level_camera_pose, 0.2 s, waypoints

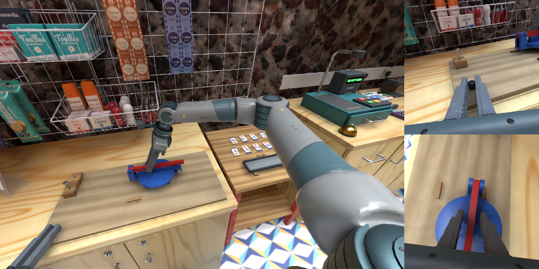R -222 497 482, -41 91 -10, -24 0 97, 35. L -488 558 254, -2 14 99, 100 0 2, 15. Base. Camera 585, 0 57 82, 100 0 0
R445624371459591490476500597035 L378639313498514599600500502015 B500500500

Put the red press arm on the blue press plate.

R445624371459591490476500597036 L378639314498514599600500502000
